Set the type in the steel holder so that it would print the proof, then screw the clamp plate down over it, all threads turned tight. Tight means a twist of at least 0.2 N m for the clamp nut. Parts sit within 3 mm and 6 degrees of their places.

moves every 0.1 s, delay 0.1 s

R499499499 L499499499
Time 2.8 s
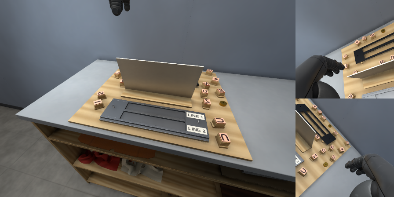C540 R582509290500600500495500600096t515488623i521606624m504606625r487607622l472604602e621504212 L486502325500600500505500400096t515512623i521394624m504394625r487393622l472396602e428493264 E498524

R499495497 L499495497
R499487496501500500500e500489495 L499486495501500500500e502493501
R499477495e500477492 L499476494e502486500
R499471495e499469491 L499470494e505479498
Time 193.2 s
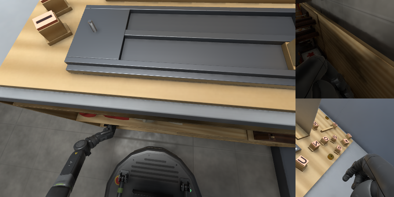C571 R600507265496598520488480597025t515519625i515574625m506543574r490540566l478539560e635534217 L423705271495554584405473512000t497444616i519465619m509445627r490457556l478458551e415611187 E507542

L491499486499502499500
L491499485499503500500
L492499486500503500500
L492499487500503500500
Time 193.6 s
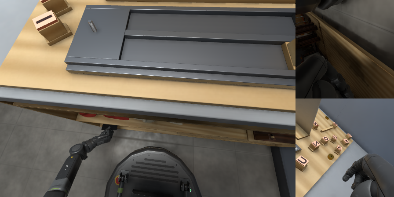C571 R600507265496598520488480597025t515519625i515574625m506543574r490540566l478539560e635534217 L419705265499554584405473516000t497444616i519465619m509445627r490457556l478458551e412609185 E507542

L492499486
L491499486499502500500
L491499486500503500500
L491499487500503500500
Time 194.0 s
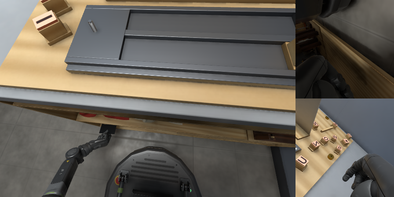C571 R600507265496598520488480597025t515519625i515574625m506543574r490540566l478539560e635534217 L417705260501555584406473519000t497444616i519465619m509445627r490457556l478458551e411608183 E507542

L492500486500503499500
L492499486499503499500
L491499486499503500500
L491499486500503500500
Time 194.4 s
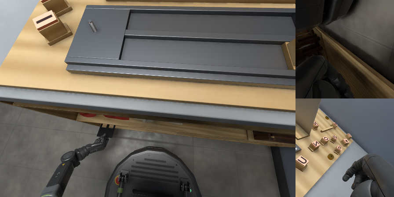C571 R600507265496598520488480597025t515519625i515574625m506543574r490540566l478539560e635534217 L413705254505555584407473523000t497444616i519465619m509445627r490457556l478458551e409607182 E507542

L492500486500502500500
L492499486500502500500
L492499486500503500500
L491499486499503500500
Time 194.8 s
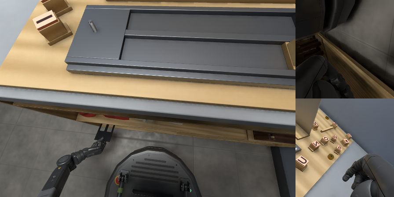C571 R600507265496598520488480597025t515519625i515574625m506543574r490540566l478539560e635534217 L410705249508554584408473527000t497444616i519465619m509445627r490457556l478458551e408606181 E507542

L492500486499503500500
L492499486500503499500
L492499486500502499500
L492499486500502500500
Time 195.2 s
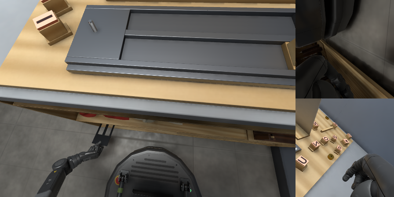C571 R600507265496598520488480597025t515519625i515574625m506543574r490540566l478539560e635534217 L407705243512555583409473531000t497444616i519465619m509445627r490457556l478458551e406604181 E507542

L492500486500503500500
L492499486500503500500
L492499487499503500500
L492499486499503500500
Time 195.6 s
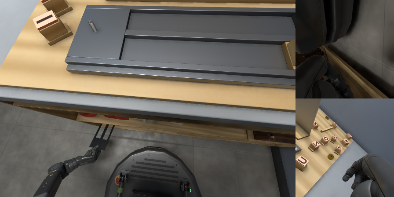C571 R600507265496598520488480597025t515519625i515574625m506543574r490540566l478539560e635534217 L404705237515554583410473534000t497444616i519465619m509445627r490457556l478458551e404604181 E507542

L493499487
L493499488500502500500
L494500490500502500500
L495500492500502500500
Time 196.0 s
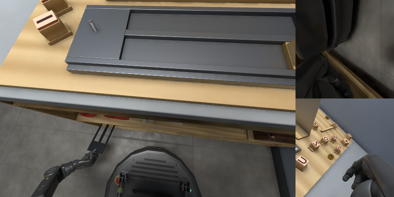C571 R600507265496598520488480597025t515519625i515574625m506543574r490540566l478539560e635534217 L401705232518555582411473537000t497444616i519465619m509445627r490457556l478458551e403603181 E507542

L497499494
L498499495
hold
hold
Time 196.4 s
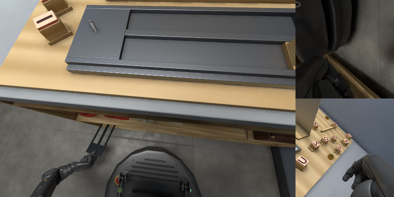C571 R600507265496598520488480597025t515519625i515574625m506543574r490540566l478539560e635534217 L400705229519555582412473539000t497444616i519465619m509445627r490457556l478458551e402603181 E507542

hold
L499499499
L499499498
L499499497
L499499496
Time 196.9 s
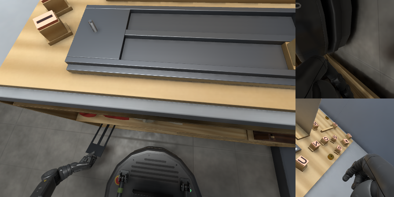C571 R600507265496598520488480597025t515519625i515574625m506543574r490540566l478539560e635534217 L400705228519554582412473539000t497444616i519465619m509445627r490457556l478458551e402603181 E507542

L499499495
L499499495499501500500
L499499495
L499499496
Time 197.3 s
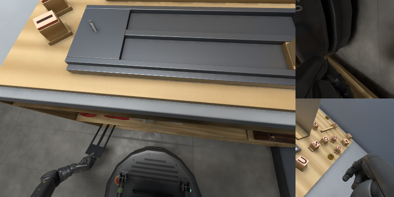C571 R600507265496598520488480597025t515519625i515574625m506543574r490540566l478539560e635534217 L399705227519555581412473539000t497444616i519465619m509445627r490457556l478458551e402602181 E507542

L499499496
Le504502500
L500499498500500500500
L500499500501501502500
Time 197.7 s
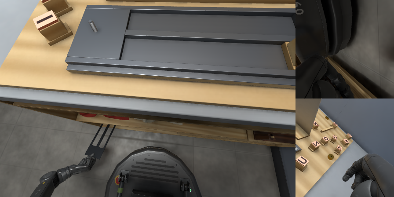C571 R600507265496598520488480597025t515519625i515574625m506543574r490540566l478539560e635534217 L399705226520555581412473540000t497444616i519465619m509445627r490457556l478458551e403602181 E507542

L499499500501502503500
L500498500501502504500
L501498500502502505500
L501499500503502507500
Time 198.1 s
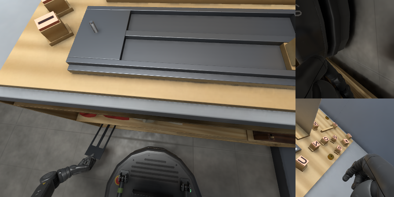C571 R600507266496598520488480597025t515519625i515574625m506543574r490540566l478539560e635534217 L399705226519555582414469541000t497444616i519465619m509445627r490457556l478458551e403602179 E507542

L501499501504503508500
L501499501504504509500
L501499500504504509500
L501499500504503509500
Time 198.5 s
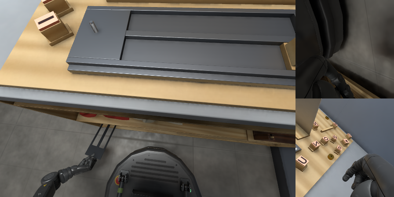C571 R600507266496598520488480597025t515519625i515574625m506543574r490540566l478539560e635534217 L399705226517553583420458543000t497444616i519465619m509445627r490457556l478458551e405600175 E507542

L502500500505503509500
L502502500505503509500
L502503500505503509500
L503503501505503508500
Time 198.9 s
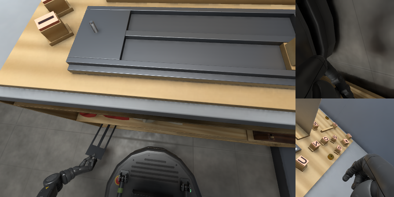C571 R600507266496598520488480597025t515519625i515574625m506543574r490540566l478539560e635534217 L400705226513549586429444543000t497444616i519465619m509445627r490457556l478458551e408600170 E507542

L504504503506503507500
L505506507506502506500
L506507509505502505500
L506507509504502505500
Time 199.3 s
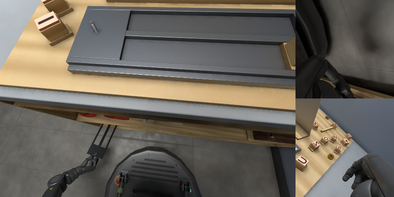C571 R600507266496598520488480597025t515519625i515574625m506543574r490540566l478539560e635534217 L401707228512544589436435541000t497444616i519465619m509445627r490457556l478458551e411601170 E507542

L506507510505502504500
L506508511505502503500
L506508511505501503500
L507509511504501503500
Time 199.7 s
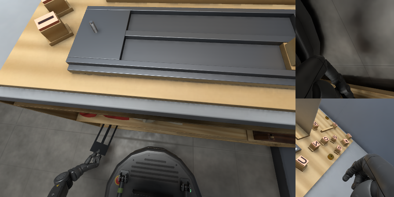C571 R600507266496598520488480597025t515519625i515574625m506543574r490540566l478539560e635534217 L404710233513537592442428537000t497444616i519465619m509445627r490457556l478458551e415606175 E507542

L507509511504501502500
L505509511503501502500
L506510510503501501500
L507510510503501501500
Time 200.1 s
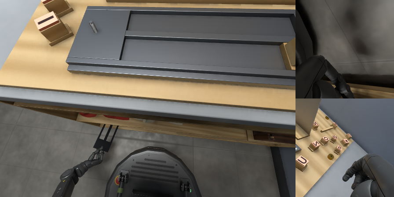C571 R600507266496598520488480597025t515519625i515574625m506543574r490540566l478539560e635534217 L406714237513533593444424534000t497444616i519465619m509445627r490457556l478458551e417609179 E507542

L507510511503500501500
L506510511502500501500
L506511511502501501500
L506511510502501501500
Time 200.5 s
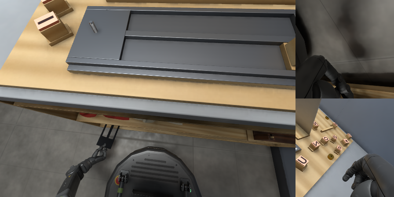C571 R600507266496598520488480597025t515519625i515574625m506543574r490540566l478539560e635534217 L409718241513529595445422531000t497444616i519465619m509445627r490457556l478458551e420613186 E507542

L506510510
L505509509501500500500
L504507508
L503506506500501500500e500505517
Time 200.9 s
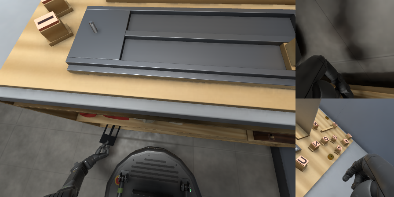C571 R600507265496598520488480597025t515519625i515574625m506543574r490540566l478539560e635534217 L412722246513526596446421529000t497444616i519465619m509445627r490457556l478458551e420617198 E507542

L502505504
L502503503
L501501502499500501500
hold
